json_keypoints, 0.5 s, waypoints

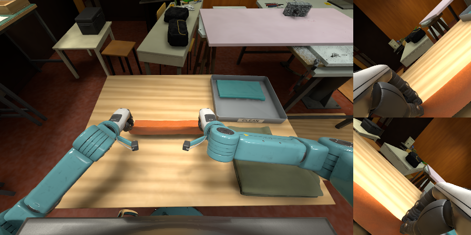R 455 -100 826, 26 -1 -96, 96 -3 26, 0, tips 16 38 126, 22 50 126, 9 51 126. L 455 187 825, 26 0 -97, -97 -2 -26, 0, tips 16 -38 125, 21 -51 126, 6 -48 126. Base. Head 0 55. Camera 160 0 1303, 57 0 -82, 0 -100 0
{"right": {"points": [423.8, -99.8, 941.6, 445.7, -100.1, 823.2, 465.0, -100.8, 828.5], "thumb": [16.5, 37.7, 125.6], "index": [21.5, 50.1, 125.6], "middle": [8.7, 51.4, 126.4]}, "left": {"points": [424.8, 186.4, 940.6, 445.8, 186.7, 822.1, 465.1, 187.1, 827.2], "thumb": [15.8, -38.4, 125.3], "index": [21.4, -51.2, 125.7], "middle": [5.7, -48.2, 126.0]}, "base": [0.0, 0.0, 0.000], "head": [0.000, 0.961]}

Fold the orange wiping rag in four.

{"right": {"points": [395.1, -99.4, 903.4, 417.0, -99.8, 785.0, 436.3, -100.4, 790.3], "thumb": [19.2, 75.0, 106.9], "index": [18.1, 26.0, 113.9], "middle": [4.7, 37.8, 118.7]}, "left": {"points": [394.3, 186.2, 902.6, 416.0, 186.5, 784.1, 435.3, 186.9, 789.4], "thumb": [19.4, -75.4, 106.3], "index": [18.7, -28.5, 113.6], "middle": [4.8, -35.4, 118.5]}, "base": [0.0, 0.3, 0.000], "head": [-0.002, 0.960]}
